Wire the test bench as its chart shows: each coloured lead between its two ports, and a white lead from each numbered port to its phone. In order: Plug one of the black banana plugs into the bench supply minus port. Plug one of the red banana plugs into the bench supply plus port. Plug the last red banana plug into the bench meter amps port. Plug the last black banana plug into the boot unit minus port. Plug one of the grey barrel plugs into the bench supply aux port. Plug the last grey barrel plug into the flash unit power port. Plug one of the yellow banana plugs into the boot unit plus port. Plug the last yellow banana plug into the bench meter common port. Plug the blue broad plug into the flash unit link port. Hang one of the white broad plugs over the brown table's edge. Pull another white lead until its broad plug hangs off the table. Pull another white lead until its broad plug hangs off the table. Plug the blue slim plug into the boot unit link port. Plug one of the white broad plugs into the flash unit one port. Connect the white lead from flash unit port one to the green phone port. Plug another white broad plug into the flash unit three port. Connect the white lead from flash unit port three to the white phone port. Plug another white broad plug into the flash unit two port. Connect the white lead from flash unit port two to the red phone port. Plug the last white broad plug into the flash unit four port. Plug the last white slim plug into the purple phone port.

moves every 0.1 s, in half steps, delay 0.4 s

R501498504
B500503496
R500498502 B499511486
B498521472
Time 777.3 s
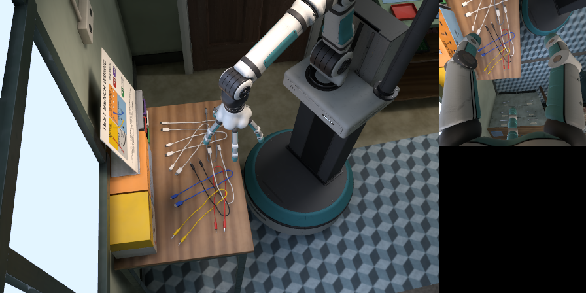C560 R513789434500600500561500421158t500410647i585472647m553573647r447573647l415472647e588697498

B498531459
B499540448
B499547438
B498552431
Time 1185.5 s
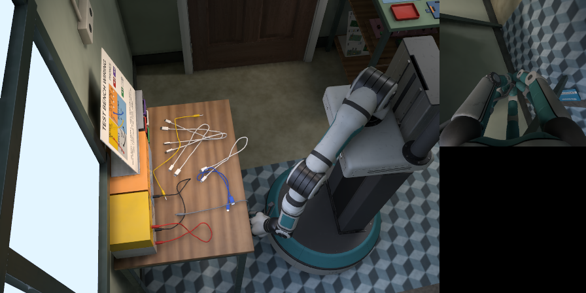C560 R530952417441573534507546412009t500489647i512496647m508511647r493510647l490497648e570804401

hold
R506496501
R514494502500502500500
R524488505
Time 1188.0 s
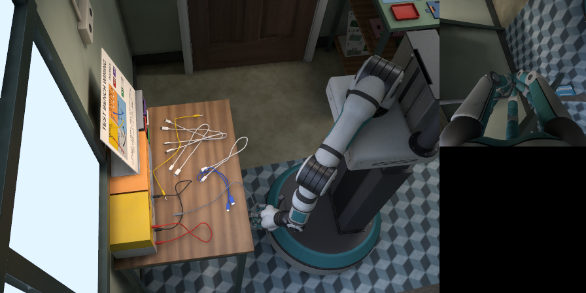C560 R539934418441573534506546412006t500491646i511496646m508510647r494509646l491497646e574787395

R504462502492508497500
R504430502486516496500
R506404503480522496500
R506384503475530493500
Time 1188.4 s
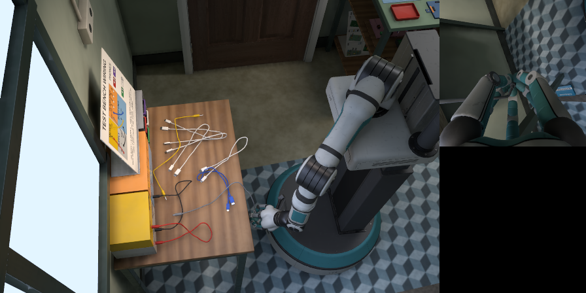C560 R538934418441573534506546412006t500490646i511496646m507510646r494509646l491497646e574787395

R506374503472534495500
R506370503470534496500
R507370505468536496500
R505374505466544496500
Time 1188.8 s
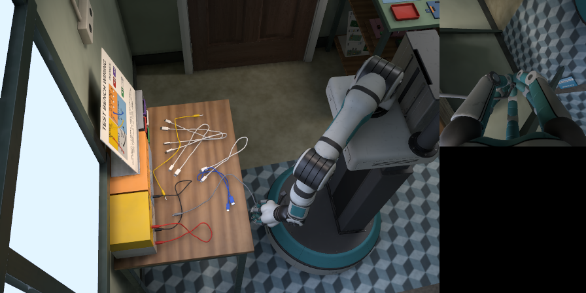C560 R540918418448579532496535406006t500490646i511496646m507510646r494509646l491497646e568762395

R503380504462550497500
R500386504456558497500
R500392502452566494500
R498394502451572492500
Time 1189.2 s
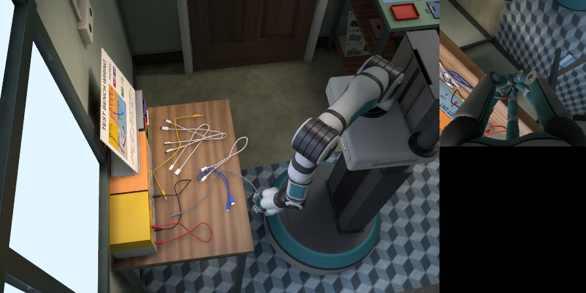C560 R541893418458587526475516405006t500490646i511496646m507510646r494509646l491497646e565737400

R498394502453574490500
R498394502455572488500i483506489m489485489r511485489l518506488
R498400502459566487500
R500432502473546491500
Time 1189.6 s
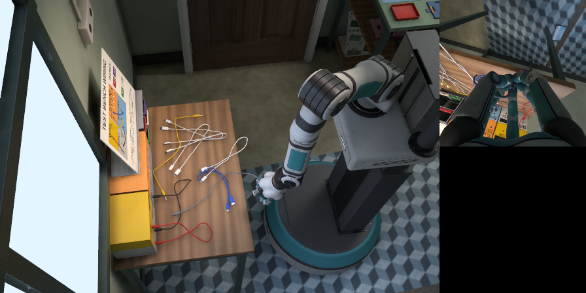C560 R541869418469594512437489423006t500490646i511496646m507510646r494509646l491497646e568708417

R500470500489520495500
hold
R500500500500500500500
hold
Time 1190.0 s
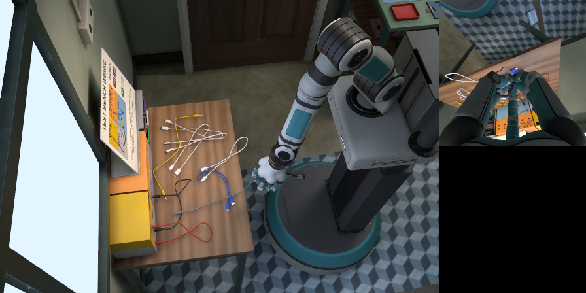C560 R541846418479598493406478473006t500490646i511496646m507510646r494509646l491497646e579687436

R501498504
hold
hold
hold
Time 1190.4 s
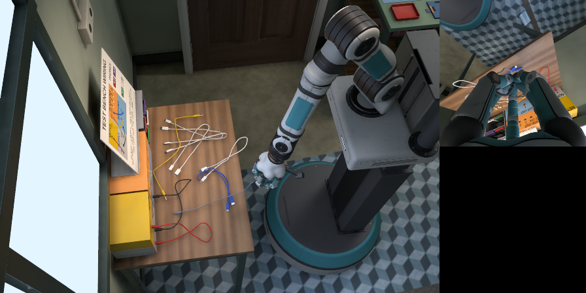C560 R541843417480598490404479482006t500490646i511496646m508510646r494509646l491497646e581685439

hold
hold
R504498502
hold
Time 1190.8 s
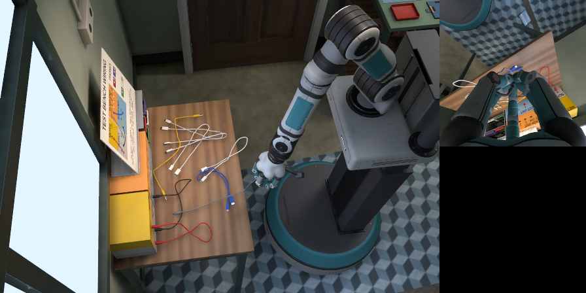C560 R541843417480598490404479482006t500490646i511496646m508510646r494509646l491497646e581685439

hold
R502496502498502500500
R502484502494510497500
R502470502488520497500
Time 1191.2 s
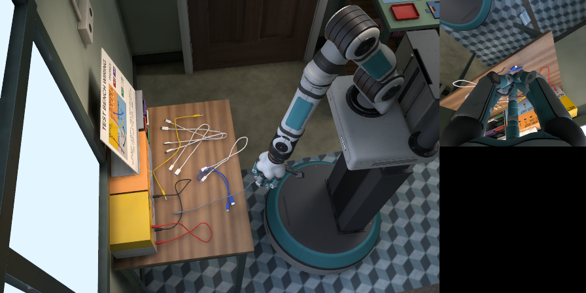C560 R541842417480598490404479482006t500490646i511496646m508510646r494509646l491497646e581685439

R502450502483530494500
R501436504479538489500
R500424502477544487500
R498414502476550485500
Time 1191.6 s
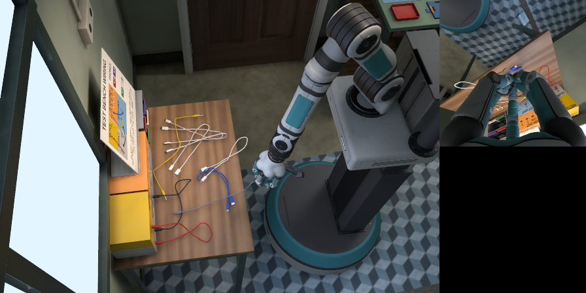C560 R541840417481597488403479488006t500490646i511496646m508510646r494509646l491497646e582684440

R500406500476552481500
R500400500480550479500
R498398500484550480500
R498396500488550480500
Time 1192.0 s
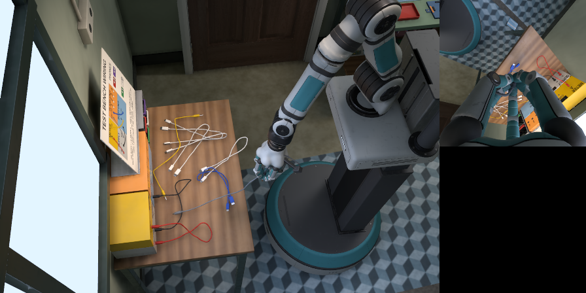C560 R540823417484596477404490525006t500490646i511496646m508510646r494509646l491497646e598675451

R498396500494548481500
R498398498500546482500
R498398498504546482500
R498396498508548485500
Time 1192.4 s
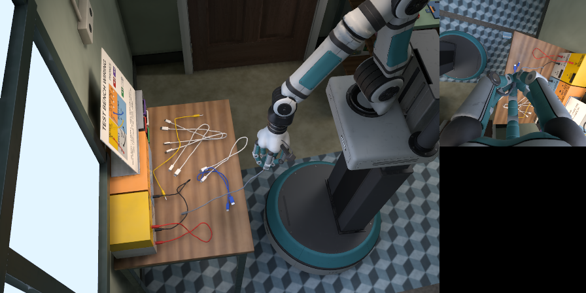C560 R540804416487595471417506556006t500490646i511496646m508510646r494509646l491497646e612671458

R499396496512548487500
R497398496513552492500
R492426497512550499500
R486500498505538511500
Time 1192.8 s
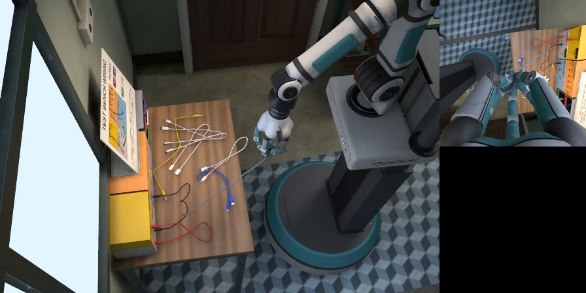C560 R540782416489596476443514581006t500490646i511496646m508510646r494509646l491497646e627670463

R478572497498524520500
R476610499493512521500
R478622499491504521500
R478624501492500519500
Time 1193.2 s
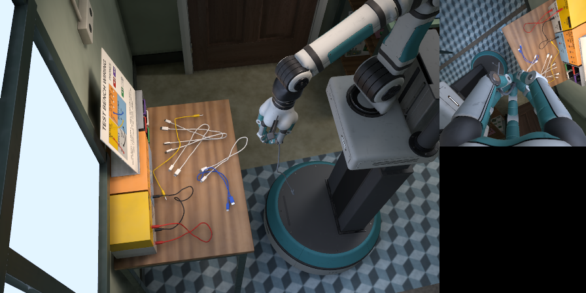C560 R538764415485598489476508597006t500490646i511496646m508510646r494509646l491497646e633670467

R478624501490498517500
R476624501490500517500
R469622502490502517500
R460616501490504517500
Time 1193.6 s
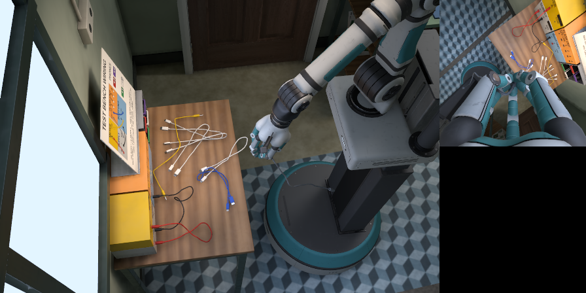C560 R533787414470594486483509598006t500490646i511496646m508510646r494509646l491497646e627670463

R450608500488508517500
R437600500488510519500
R428592499487512523500
R418584498489514525500
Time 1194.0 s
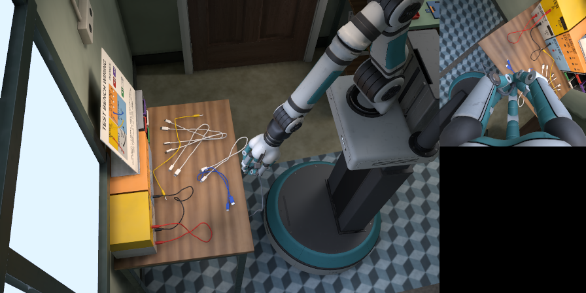C560 R525817413458589479482514597006t500490646i511496646m508510646r494509646l491497646e599674450

R410580495490514529500
R406576494490514531500
R404576496490516533500
R402574496491516537500
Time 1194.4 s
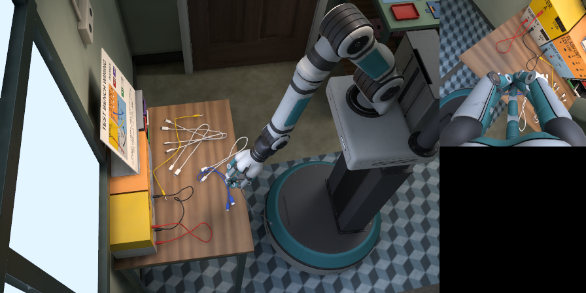C560 R511835411446581476487520597006t500490646i511496646m508510646r494509646l491497646e579685442

R404574496493514539500
R410572497493512537500
R418568498494512535500
R432558500497510526500
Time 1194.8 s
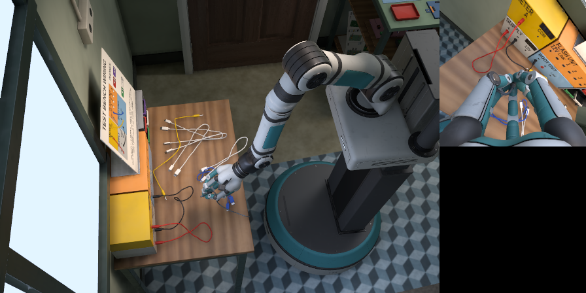C560 R489851408428565477493526596006t500490646i511496646m508510646r494509646l491497646e558708433

R445550501498506516500
R451544502499504510500
R453544502501502506500
R454544500
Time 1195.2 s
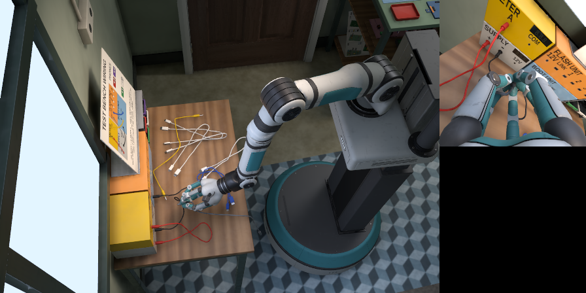C560 R467867406411542481494529595006t500490646i511496646m508510646r494509646l491497646e545741428

R456542499500500502500
R466534500
R476522501
R488510502
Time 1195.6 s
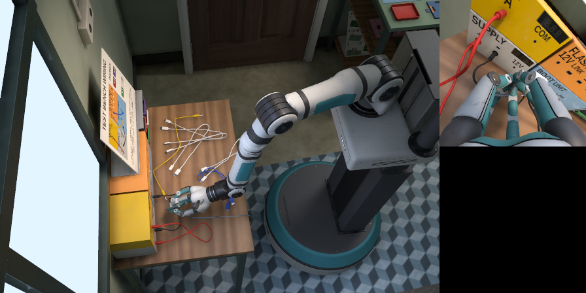C560 R456877405409538483494529595006t500490646i511496646m508510646r494509646l491497646e543756429

hold
hold
hold
hold
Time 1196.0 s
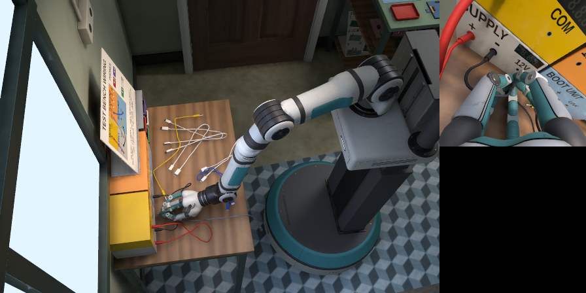C560 R450882405409537483494529595006t500490646i511496646m508510646r494509646l491497646e543764430

hold
hold
hold
hold
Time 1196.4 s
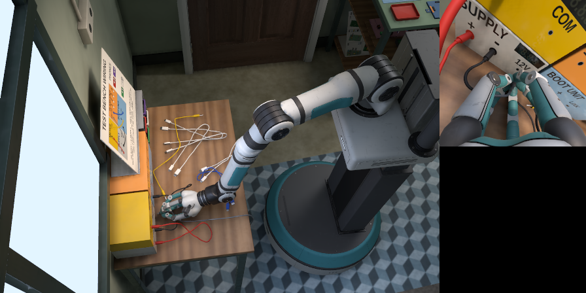C560 R450883405409538483494529595006t500490646i511496646m508510646r494509646l491497646e543764430

hold
hold
hold
hold
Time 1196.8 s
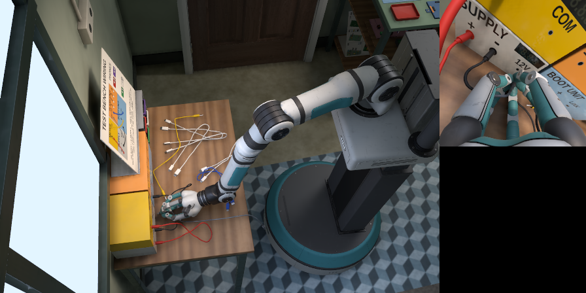C560 R450883405409538483494529595006t500490646i511496646m508510646r494509646l491497646e543764430

hold
hold
hold
hold
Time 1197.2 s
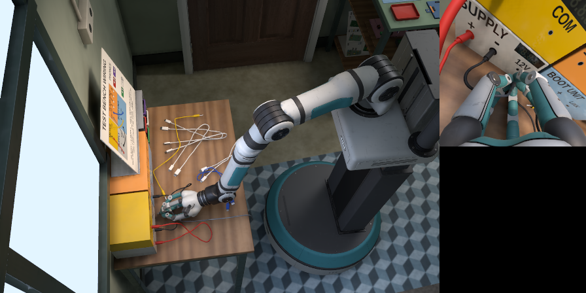C560 R450883405409538483494529595006t500490646i511496646m508510646r494509646l491497646e543764430

hold
hold
hold
hold
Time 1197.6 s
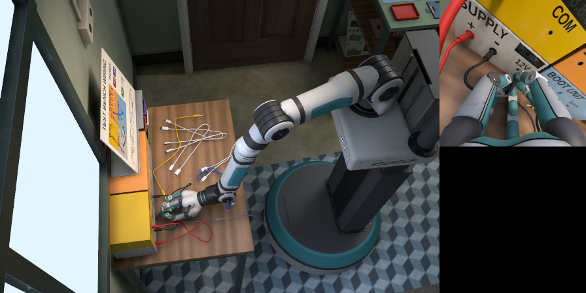C560 R450883405409538483494529595006t500490646i511496646m508510646r494509646l491497646e543764430

hold
hold
hold
hold
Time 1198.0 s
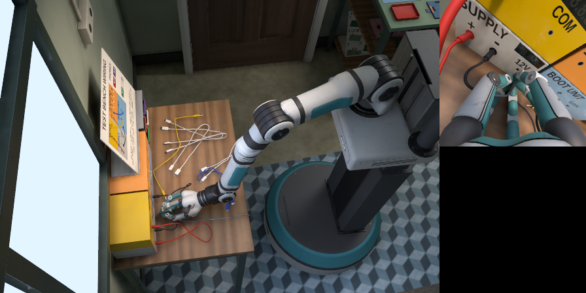C560 R450883405409538483494529595006t500490646i511496646m508510646r494509646l491497646e543764430

hold
hold
hold
hold
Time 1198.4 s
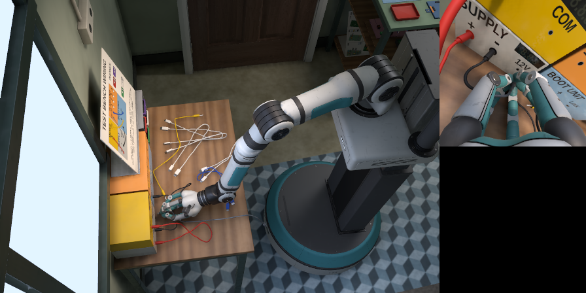C560 R450883405409538483494529595006t500490646i511496646m508510646r494509646l491497646e543764430

hold
hold
hold
hold
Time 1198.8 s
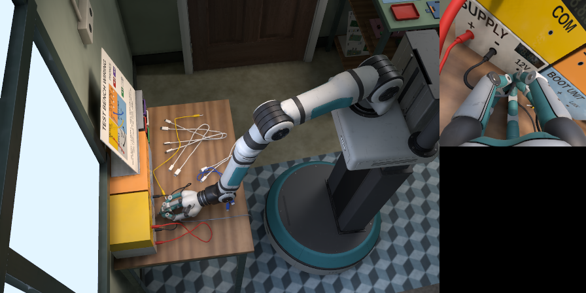C560 R450883405409538483494529595006t500490646i511496646m508510646r494509646l491497646e543764430

hold
hold
hold
hold
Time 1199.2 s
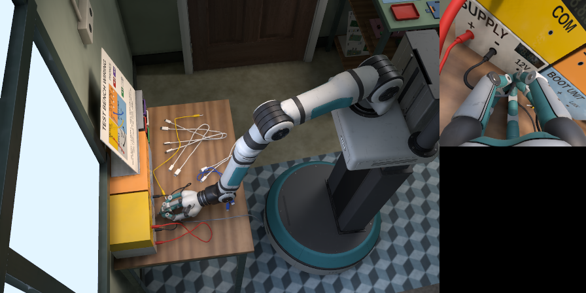C560 R450883405409538483494529595006t500490646i511496646m508510646r494509646l491497646e543764430

hold
hold
hold
hold
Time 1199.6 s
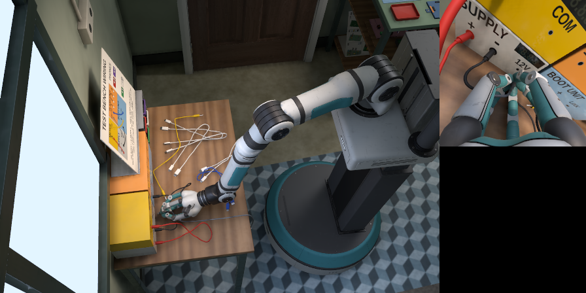C560 R450883405409538483494529595006t500490646i511496646m508510646r494509646l491497646e543764430

hold
hold
hold
hold
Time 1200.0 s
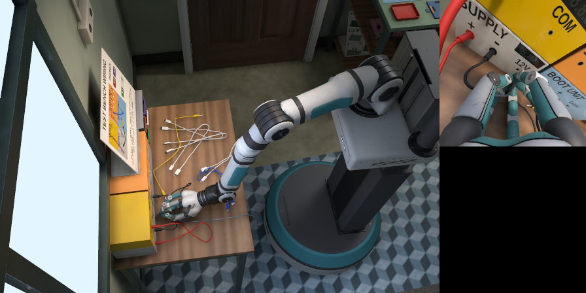C560 R450883405409538483494529595006t500490646i511496646m508510646r494509646l491497646e543764430

hold
hold
hold
hold
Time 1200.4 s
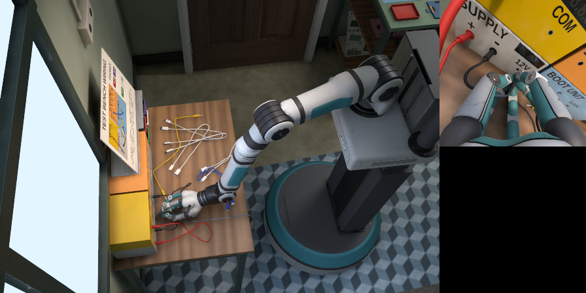C560 R450883405409538483494529595006t500490646i511496646m508510646r494509646l491497646e543764430

hold
hold
hold
hold
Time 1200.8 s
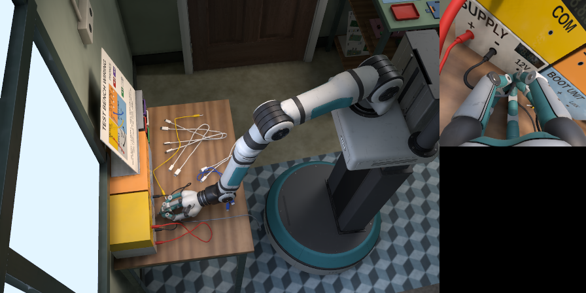C560 R450883405409538483494529595006t500490646i511496646m508510646r494509646l491497646e543764430

hold
hold
hold
hold
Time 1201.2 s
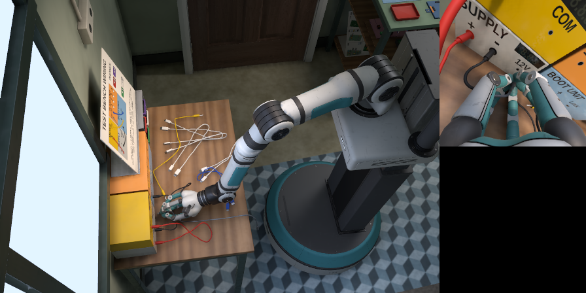C560 R450883405409538483494529595006t500490646i511496646m508510646r494509646l491497646e543764430

hold
hold
hold
hold
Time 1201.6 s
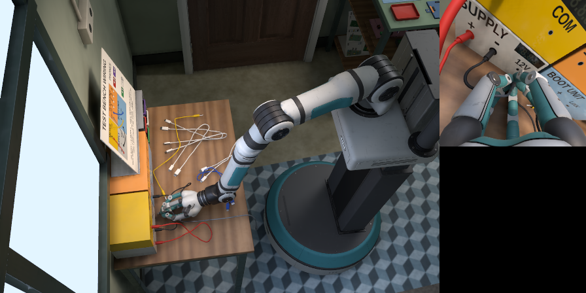C560 R450883405409538483494529595006t500490646i511496646m508510646r494509646l491497646e543764430

hold
hold
hold
R498496502498498504500
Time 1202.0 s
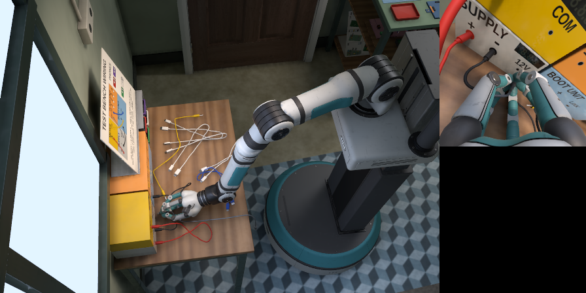C560 R450883405409538483494529595006t500490646i511496646m508510646r494509646l491497646e543764430

R494496501497496506500
R490498501497494508500
R490496501497494508500
R492496501
